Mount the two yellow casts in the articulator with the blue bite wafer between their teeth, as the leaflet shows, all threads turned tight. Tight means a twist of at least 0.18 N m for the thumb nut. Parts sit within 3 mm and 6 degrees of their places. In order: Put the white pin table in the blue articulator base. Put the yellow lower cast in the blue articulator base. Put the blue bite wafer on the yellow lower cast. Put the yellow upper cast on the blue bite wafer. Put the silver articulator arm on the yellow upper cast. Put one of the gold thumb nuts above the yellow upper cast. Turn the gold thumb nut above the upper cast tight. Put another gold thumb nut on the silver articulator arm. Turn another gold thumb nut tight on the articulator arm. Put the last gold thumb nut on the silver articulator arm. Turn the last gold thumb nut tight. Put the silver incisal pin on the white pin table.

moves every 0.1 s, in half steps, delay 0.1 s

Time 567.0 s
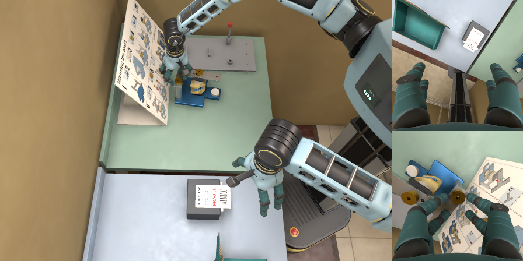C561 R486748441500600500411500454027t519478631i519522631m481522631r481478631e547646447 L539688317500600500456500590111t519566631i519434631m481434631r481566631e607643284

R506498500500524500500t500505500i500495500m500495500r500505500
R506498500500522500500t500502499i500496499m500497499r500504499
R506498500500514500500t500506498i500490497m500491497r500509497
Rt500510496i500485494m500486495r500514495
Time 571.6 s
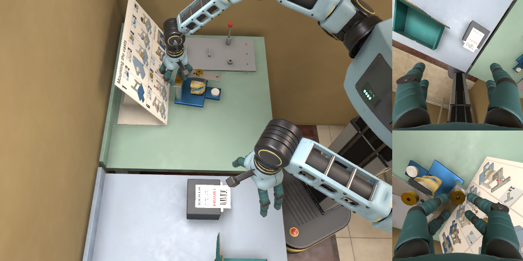C561 R485748441500600500411500454031t519477631i519524631m481523631r481477631e547646446 L539688317500600500456500590111t519566631i519434631m481434631r481566631e607643284

R504498499500500500500r500499500
hold
Rt500504500i500495500m500496500r500505500
R504498499500502500500r500505500
R504498499500508500500t500504500i500495500
R506498500500516500500t500504500i500495500m500496500r500505500
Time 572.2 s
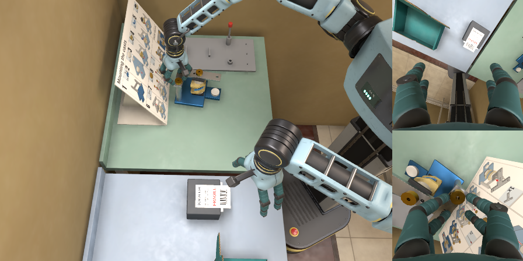C561 R486748441500600500411500454025t519480631i519521631m481520631r481480631e547646446 L538688317500600500456500590111t519566631i519434631m481434631r481566631e607643284

R508498500500524500500t500499500i500500499m500496500r500505500
R508498500500522500500t500499500m500496500
R506498500500514500500t500502500i500496499m500499500r500502500
Rt500507498i500489497m500494498r500506497
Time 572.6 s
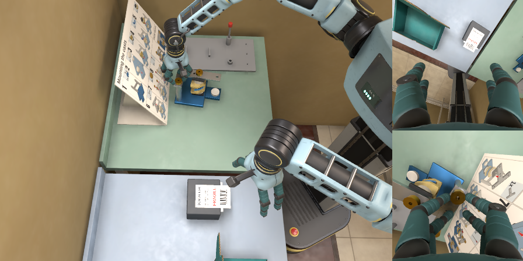C561 R486749441500600500406500465025t519480631i519521631m481516631r481485631e547646446 L539688317500600500456500590111t519566631i519434631m481434631r481566631e607643284

Rt500511497i500483495m500488495r500512495
Rt500511496i500482494m500487495r500513494
Ri500482494m500489496r500510496
Rm500494498
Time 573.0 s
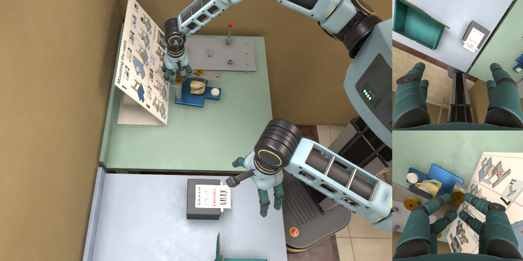C561 R486749441500600500406500467020t519482631i519518631m481508627r481494627e547646446 L538688317500600500456500590111t519566631i519434631m481434631r481566631e607643284

Rt500511496
Ri500482493
Rt500508497i500486495m500496498r500504498
R504496499500498500500t500503499i500495498m500499499r500501499
R502496499500496500500t500499500i500501500m500501500r500499500
R502496499500490500500t500497500i500503500m500503500r500497500
R501498498500484500500t500495500i500505500m500505500r500495500
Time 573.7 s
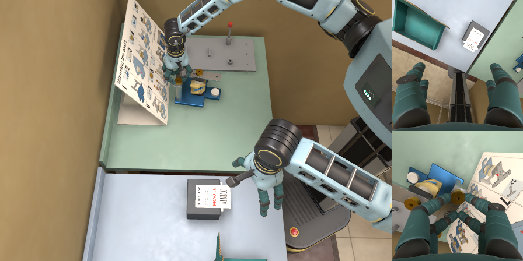C561 R486749441500600500406500466021t519482631i519520631m481508627r481494627e547646446 L538688317500600500456500590111t519566631i519434631m481434631r481566631e608643284

R501498498500480500500t500494500i500506500m500511502r500488502
R501498498500480500500t500497500i500503500m500512503r500487503
Ri500501500m500511503r500488503
Ri500499500
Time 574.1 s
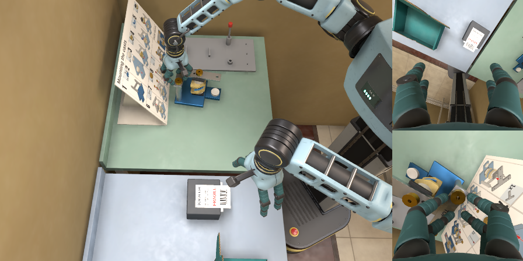C561 R486749441500600500410500456032t519476631i519525631m481516629r481485629e547646446 L539688317500600500456500590111t519566631i519434631m481434631r481566631e607643284

Rm500504501
Rr500497501
hold
Rm500501500
hold
Rt500505500i500495500m500496500r500505500
R504498499499502502500t500509500
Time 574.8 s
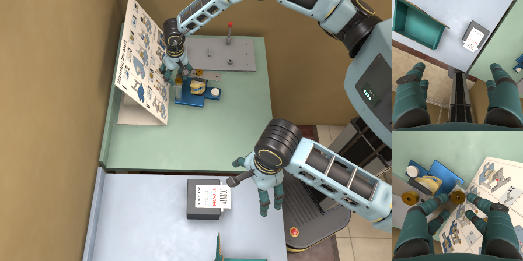C561 R486749441500600500411500454031t519476631i519524631m481523631r481476631e547647446 L539688317500600500456500590111t519566631i519434631m481434631r481566631e607643284

R504498499499506502500t500504500i500495500r500505500
R506496500500516500500i500494500m500496500r500505500
R506496500500524500500t500498500i500499499m500496500r500505500
R506498500500522500500i500500499m500496500
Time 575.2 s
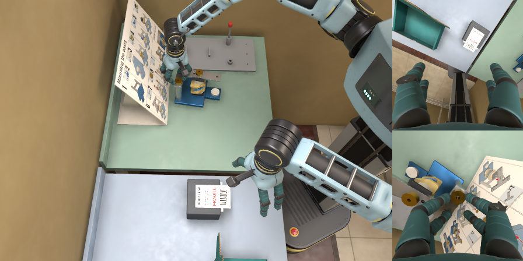C561 R486748441500600500409500459023t519480631i519520632m481518631r481482631e547646446 L539688317500600500456500590111t519566631i519434631m481434631r481566631e607643284

R506498500500514500500t500504499i500493498m500496499r500504498
Rt500509498i500486496m500491497r500509496
Rt500512496i500481494m500487494r500514494
hold
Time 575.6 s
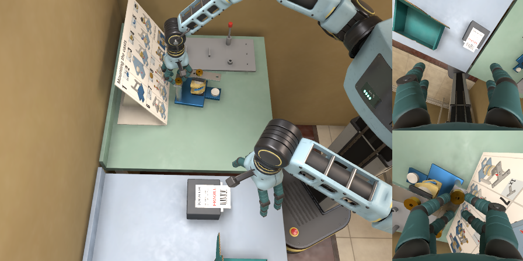C561 R486748441500600500406500467021t519481631i519519631m481514630r481487630e547646446 L538688317500600500456500590111t519566631i519434631m481434631r481566631e607643284

Rt500511496i500482493m500492496
Rm500495498
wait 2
Rt500505498i500491497m500497499r500502499
R504498499500496500500t499500500i500500501m500500499r500500499
R502498499500488500500t500498500i500502500m500502500r500498500
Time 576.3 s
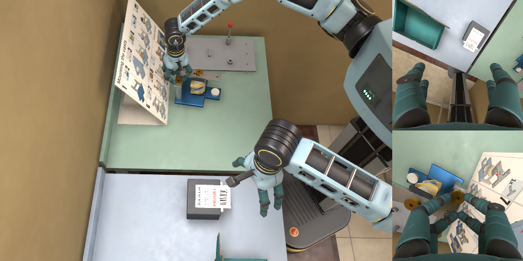C561 R486748441500600500406500467020t519482631i519518631m481507627r481494627e547646446 L538688317500600500456500590111t519566631i519434631m481434631r481566631e608643284

R501498498500482500500t500496500i500504500m500504500r500496500
R501498498502480501500t500494500i500505499m500509502r500489502
R501498498502482501500i500505499m500511503r500487503
R501496498500488500500t500498500i500502499m500511503r500488503
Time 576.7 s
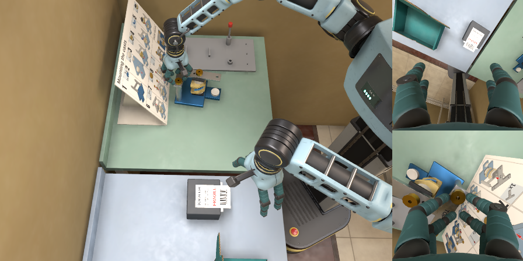C561 R486749441500600500410500457031t519476631i519524631m481514629r481486628e547646446 L539688317500600500456500590111t519566631i519434631m481434631r481566631e607643284

Rm500508502r500491502
R502498499499498502500i500499500m500506501
R504498499r500497501
Rm500502501r500498501
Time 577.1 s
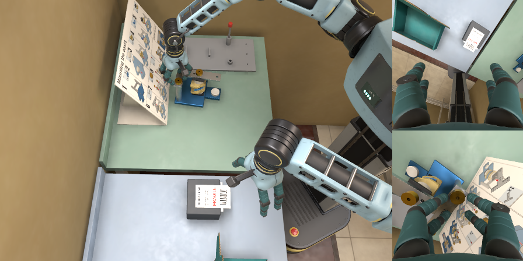C561 R485749441500600500411500454032t519476631i519524631m481522630r481478630e547646446 L539688317500600500456500590111t519566631i519434631m481434631r481566631e607643284

hold
hold
R504498499500502500500t500510500i500496500m500495500r500505500
R504498499500506500500r500505500
R506498502500516500500t500504500i500496500m500495500r500505500e499506502
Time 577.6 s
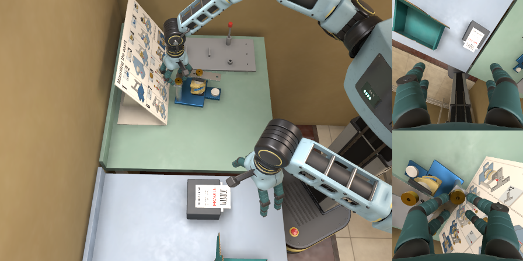C561 R486749441500600500411500455023t519482631i519522631m481521631r481479631e547646446 L539688317500600500456500590111t519566631i519434631m481434631r481566631e607643284

R506496500500524500500t500498500i500496500m500495500r500505500
R506498500500522500500i500501500m500495500r500505500
R506498500500516500500t500506499i500495499m500495499r500505499
Rt500510497i500489496m500491496r500509496
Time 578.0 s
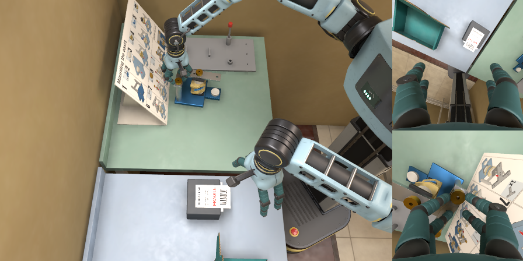C561 R486749441500600500406500466024t519481631i519521631m481515631r481485631e547646446 L538688317500600500456500590111t519566631i519434631m481434631r481566631e607644284

Rt500508498i500491497m500494497r500506497
Rt500507498i500490497m500495498r500505498
hold
Rr500501500
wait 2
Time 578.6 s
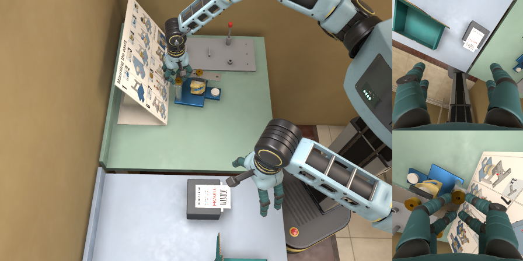C561 R486749442500600500405500468020t519483631i519520631m481509628r481491628e547646446 L539688317500600500456500590111t519566631i519434631m481434631r481566631e607644284

R502496499500498500500t500503499i500495499
R502496499500496500500t500501500i500501500
R501496498500488500500t500498500i500502500m500502500r500498500
R501498498500482500500t500496500i500504500m500505500r500495500
R501498498500480500500t500494500i500506500m500510501r500490501
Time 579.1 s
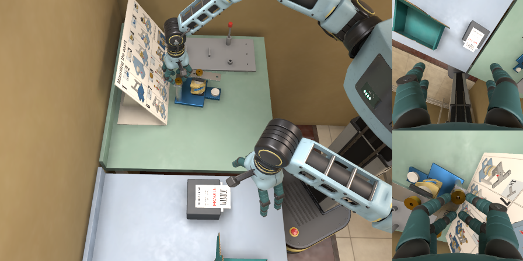C561 R486748441500600500407500462025t519480631i519522631m481510628r481490628e547646446 L539688317500600500456500590111t519566631i519434631m481434631r481566631e607644284

R501498498500482500500t500494500i500504500m500511502r500489502
Rt500497500i500501500m500510502r500491502
R502498499500494500500i500498500m500507502r500494502
Ri500498500r500496501
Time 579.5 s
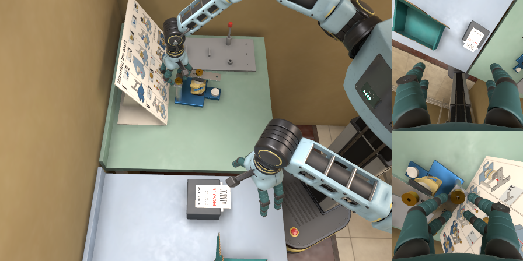C561 R486748441500600500411500455033t519475631i519525631m481520630r481480630e547647447 L538688317500600500456500590111t519566631i519434631m481434631r481566631e607644284

Rm500503501
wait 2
R504498499500502500500t500505500i500495500m500495500r500504500
R504496499502508501500m500495500
R506496500502516501500t500505500i500495500
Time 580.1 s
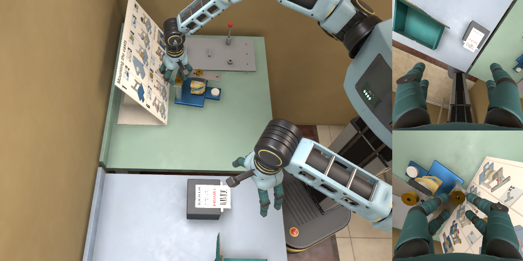C561 R486749441500600500410500456026t519479631i519521631m481521631r481479631e547647447 L539688317500600500456500590111t519566631i519434631m481434631r481566631e607644284

R508496500499524502500t500505500i500495500m500495500r500504500
R508498500499520502500t500501500i500501500m500495500r500504501
Ri500501500
R504498501500504500500t500503499i500495498m500498499r500501499
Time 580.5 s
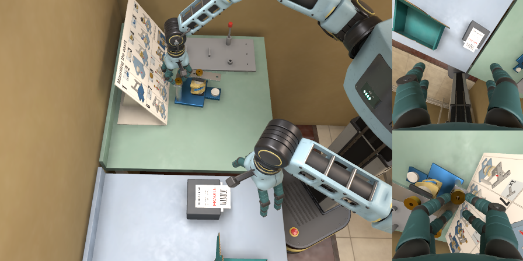C561 R486748441500600500406500466023t519481631i519521632m481516631r481483631e547646446 L539688317500600500456500590111t519566631i519434631m481434631r481566631e607644284

Rt500508498i500488497m500493497r500507497
Rt500511496i500482494m500488494r500512494
Rt500512496i500482494m500487495r500513495
Ri500482493m500490496r500510496
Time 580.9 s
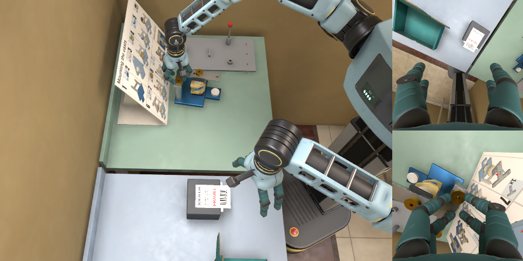C561 R486748442500600500406500467019t519483631i519519631m481506627r481492627e547646446 L538688317500600500456500590111t519566631i519434631m481434631r481566631e607644284

Rt500509497i500486496m500496499r500504499
R502496499500498500500t500503499i500495499m500501500r500499500
R502496499500494500500t500499500i500501500m500503501r500497501
R501498498500488500500t500496500i500503500m500505501r500495501
R501498498500484500500t500495500i500505500m500507501r500494501
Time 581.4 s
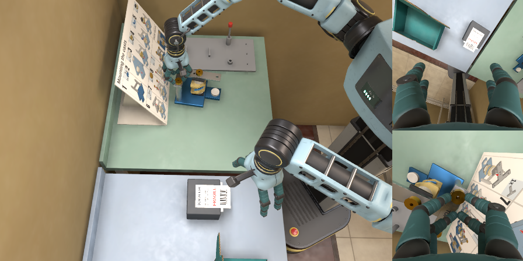C561 R486748442500600500406500465022t519481631i519520632m481507627r481491628e547646446 L539688317500600500456500590111t519566631i519434631m481434631r481566631e607644284

R501498498500482500500t500494500i500506500m500512502r500490502
R503498497500482500500t500496500i500502499m500512502r500490502
R502498499t500499500m500510502r500491502
Ri500499500r500494502
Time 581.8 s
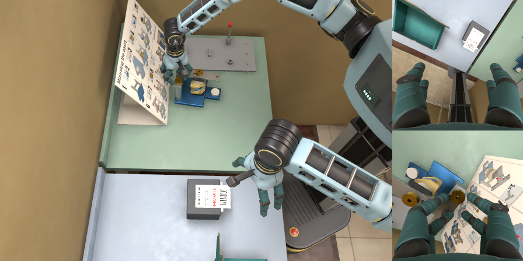C561 R486748441500600500410500456032t519476631i519525631m481517629r481483629e547647447 L538688317500600500456500590111t519566631i519434631m481434631r481566631e607644284

Rm500504501r500496501
hold
Rr500498500
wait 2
R504496499500502500500t500505500i500494500m500496501r500505500
R504496499500506500500r500505500
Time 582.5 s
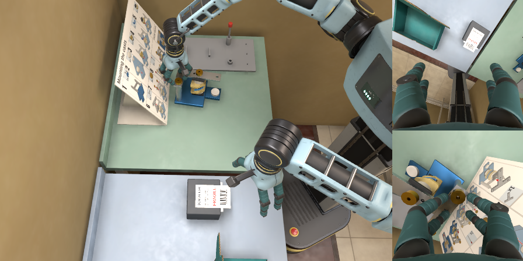C561 R486748441500600500411500454031t519476631i519524631m481523631r481476631e547647447 L539688317500600500456500590111t519566631i519434631m481434631r481566631e607644284

R506498500502516501500t500505500i500494500m500496500
R508498500502524501500t500505500i500499500m500495500r500504500
R508498500500522500500t499500500m500495500r500504500
Rt500501500i500497499m500499500r500501500
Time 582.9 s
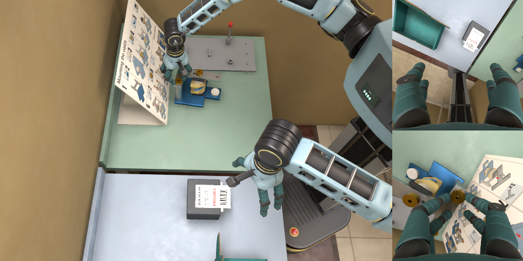C561 R486748442500600501408500461023t519481631i519520632m481519631r481481631e547646446 L539688317500600500456500590111t519566631i519434631m481434631r481566631e607644284

Rt500504498i500490497m500494498r500505498
Rt500509497i500484495m500489496r500511496
Rt500512496i500481493m500485494r500514494
Rt500511496m500489495
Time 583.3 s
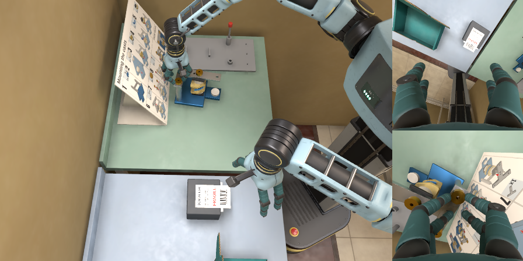C561 R486748442500600500406500466020t519482631i519519631m481513630r481486630e547646446 L538688317500600500456500590111t519566631i519434631m481434631r481566631e607644284

Rt500512496i500481493m500493497r500507497
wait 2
Rt500506498i500490497m500498499r500502499
R502496499499496502500t500499500i500499500m500500499r500499500
R502496499499488502500t500498500i500502500m500502500r500498500
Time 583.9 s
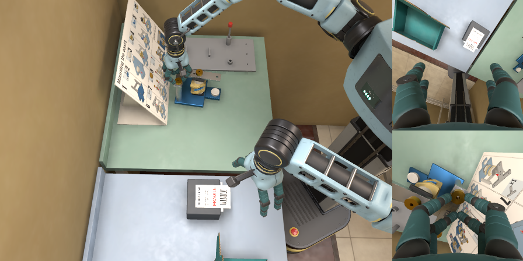C561 R486748442500600500406500466021t519482631i519519632m481506627r481493627e547646446 L538688317500600500456500590111t519566631i519434631m481434631r481566631e608644284

R501498498500482500500t500496500i500504500m500504500r500496500
R501498498500480500500t500494500i500506500m500511502r500491502
R501498496500482500500i500505499m500513503r500489503
R503498497502488501500t500498500i500502499m500512503r500489503
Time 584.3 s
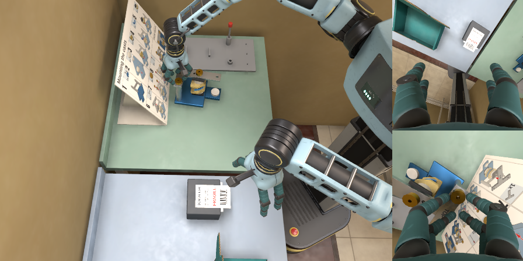C561 R486748441500600500410500457030t519477631i519524632m481512628r481488628e547646446 L539688317500600500456500590111t519566631i519434631m481434631r481566631e607644284

R502498499i500499499m500508502r500491502
Rm500505501r500494502
Ri500499500m500503501
hold
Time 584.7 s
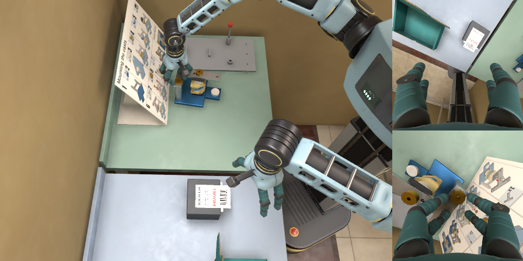C561 R486748441500600501411500453031t519476631i519524631m481522631r481477631e547646446 L539688317500600500456500590111t519566631i519434631m481434631r481566631e607644284

hold
R504498499500502500500t500505500i500491500m500496500r500505500
R504498499500506500500i500496500m500495500
R506498500500516500500i500495500r500505500
R508496500500524500500t500505500i500501500m500495500r500505500
R508496500499522502500t500499500m500495500r500504500
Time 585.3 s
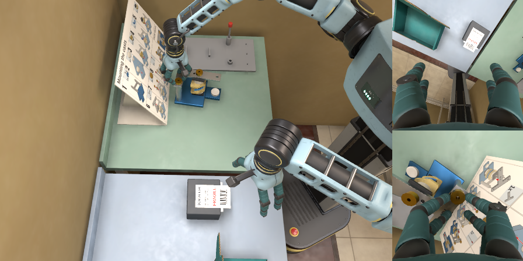C561 R486749441500600501409500458023t519480631i519520631m481519631r481481631e547646446 L538688317500600500456500590111t519566631i519434631m481434631r481566631e607644284

R506498500499514502500t500503499i500493498m500495498r500505498
Rt500507497i500486496m500490496r500510496
R502498499500502500500t500512496i500480494m500486494r500515494
R504496499i500482494
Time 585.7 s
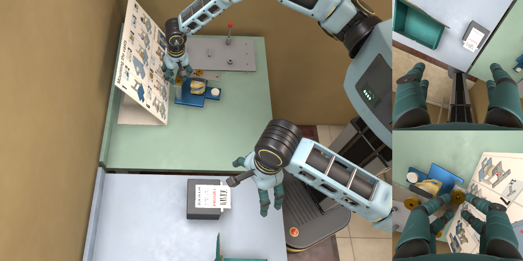C561 R486749441500600500406500466020t519482630i519519631m481512629r481489629e547646446 L539688317500600500456500590111t519566631i519434631m481434631r481566631e607644284

R504496499
Rr500505498
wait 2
Rt500505498i500491497m500498499r500502499
R502496499500496500500t500500499i500500499m500501500r500501500
R502496499500490500500t500498500i500502500m500502500r500498500
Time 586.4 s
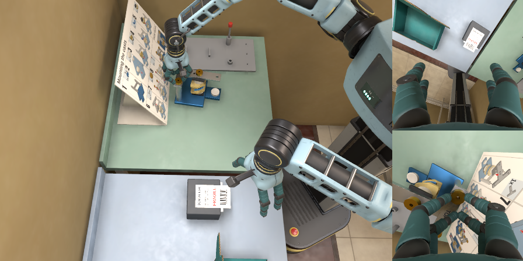C561 R486749441500600500406500466020t519483630i519519631m481507627r481494627e547645446 L538688317500600500456500590111t519566631i519434631m481434631r481566631e608644284

R501496498500482500500t500496500i500504500m500504500r500496500
R501498498500480500500t500494500i500505500m500509501r500489501
R501498498500480500500t500494501i500505500m500512503r500487503
Rt500498501i500502500m500511503r500488503
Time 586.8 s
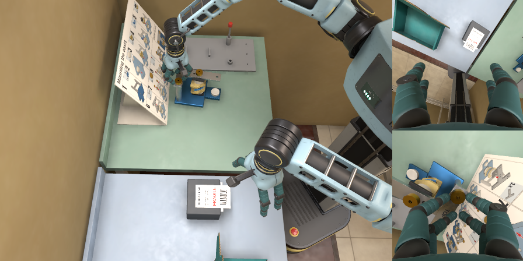C561 R486748441500600500409500459027t519478630i519522631m481511627r481490628e547646446 L539688317500600500456500590111t519566631i519434631m481434631r481566631e608644284

Rm500508503r500491503
R504498499500498500500t500501500i500499500m500505501r500495501
Rm500503501r500497501
Rr500498500
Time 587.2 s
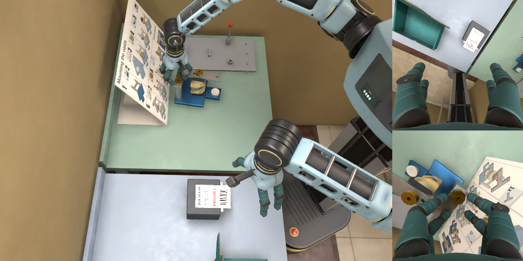C561 R486748441500600500412500453032t519476631i519524631m481522631r481478631e547646446 L539688317500600500456500590111t519566631i519434631m481434631r481566631e607644284

Rm500502500
Rm500501500
Rt500505500i500495500m500495500r500505500
R504498499500502500500m500496500r500505500
R504498499500508500500t500505500i500495500m500496500
R506498500500516500500t500505500i500499500m500495500r500505500
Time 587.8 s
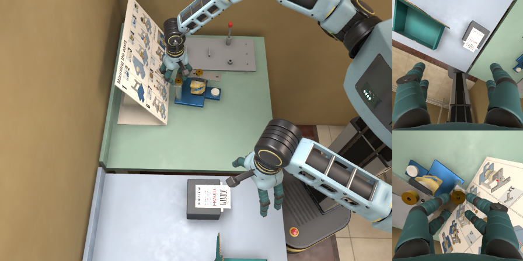C561 R486748441500600500411500454024t519480631i519521631m481520631r481480631e547646446 L539688317500600500456500590111t519566631i519434631m481434631r481566631e607644284

R506498500500524500500t500501500r500505500
R506498500500522500500m500496500
R504498499500516500500t500504498i500492497m500496498r500504498
R504498499t500509497i500486495m500491496r500509496
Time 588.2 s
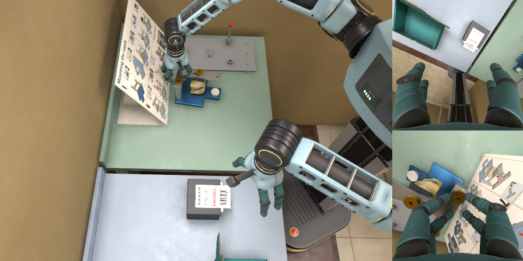C561 R486748441500600500407500464024t519481631i519521631m481516631r481484631e547646446 L539688317500600500456500590111t519566631i519434631m481434631r481566631e607644284

Rt500512496i500482494m500487494r500513494
hold
Ri500483494m500493497
Rt500511496
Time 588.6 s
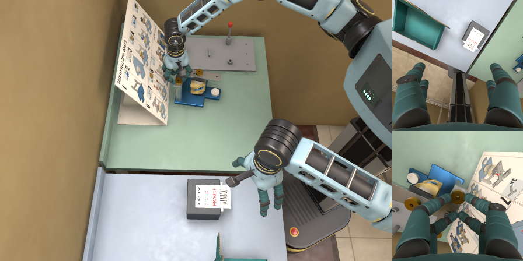C561 R486749442500600500406500467019t519483631i519519631m481507627r481494627e547646446 L538688317500600500456500590111t519566631i519434631m481434631r481566631e607644284

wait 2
R502496499499498502500t500506498i500491497m500498499r500502499
R502496499499494502500t500500501i500499500m500501500r500501500
R502496499500488500500t500498500i500502500m500502500r500498500
R501496498500484500500t500496500i500504500m500504500r500496500
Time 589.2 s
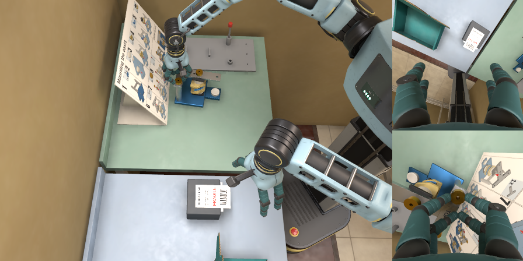C561 R486748441500600500407500464022t519481631i519520631m481508627r481493627e547646446 L539688317500600500456500590111t519566631i519434631m481434631r481566631e607644284

R501498498500482500500t500494500i500506500m500509502r500489502
R501498498500482500500t500495500m500511503r500487503
Rt500497500i500501500m500511503r500488503
Rm500508503r500492503
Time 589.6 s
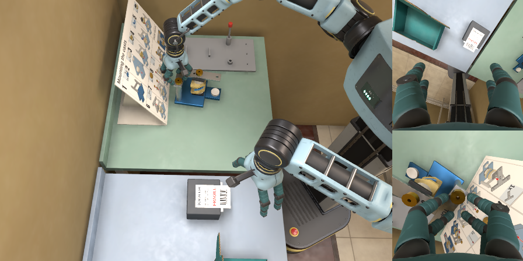C561 R486748441500600500411500455033t519476631i519525631m481518629r481482629e547647446 L539688317500600500456500590111t519566631i519434631m481434631r481566631e607644284

Rm500506502r500495502
Rr500497501
Rr500498500
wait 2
R504498499502502501500t500505500i500495500m500495500r500505500
R504498499502506501500r500505500
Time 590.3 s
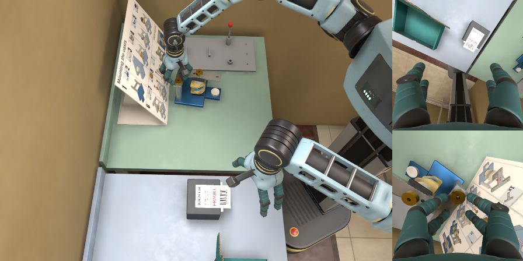C561 R486748441500600500411500455032t519476631i519524631m481523631r481477631e547647446 L539688317500600500456500590111t519566631i519434631m481434631r481566631e607644284

R506498500499516502500t500505500i500495500m500495500e499502502
R508498500499524502500t500505500i500498500m500495500r500505500
R508498500500522500500t500505500i500501500m500496500r500505500
R506496500500514500500t500504498i500493498m500495498r500505498
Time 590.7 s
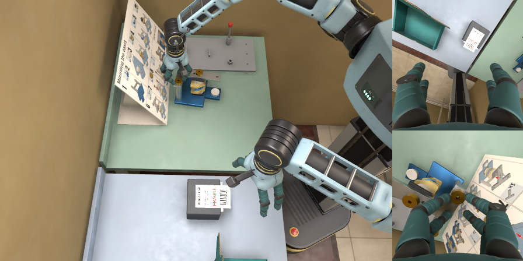C561 R486749441500600500408500462023t519481631i519520631m481518631r481482631e547646446 L538688317500600500456500590111t519566631i519434631m481434631r481566631e607644284

Rt500506497i500486495m500490496r500510496
Rt500509496i500480493m500486494r500513494
Ri500482493
Rt500511497m500492497
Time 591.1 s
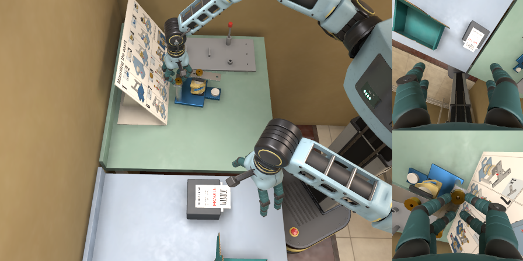C561 R486749442500600500405500467020t519482631i519519631m481509628r481491628e547646446 L538688317500600500456500590111t519566631i519434631m481434631r481566631e607644284

R504496499i500483494
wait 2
R502496499500498500500t500508497i500487495m500497498r500504499
R502496499500496500500t500503499i500495498m500499499r500501499
R502498499500490500500t500499500i500501500m500501500r500499500
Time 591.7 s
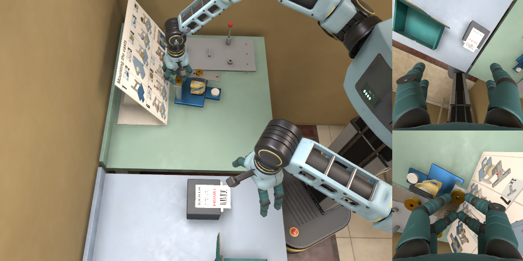C561 R486748442500600500406500467020t519483631i519519631m481506627r481493627e547646446 L539688317500600500456500590111t519566631i519434631m481434631r481566631e608644284

R501498498500484500500t500497500i500503500m500503500r500497500
R501498498500480500500t500495500i500505500m500505501r500495501
R501498498500480500500t500494500i500506500m500512502r500489502
R502498499t500496500i500503500m500513503r500488503
